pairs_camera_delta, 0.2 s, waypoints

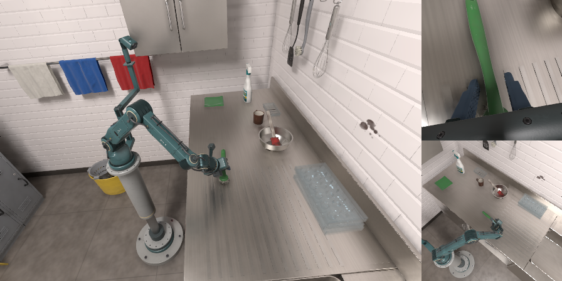R 64 141 966, 43 26 86, 87 -37 -33, 40. Camera 1647, -7 -78 -62

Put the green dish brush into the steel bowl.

position x=+1 y=-7 z=+9 rotation rx=-6.1 ry=-0.3 rz=+3.1 grip=+6
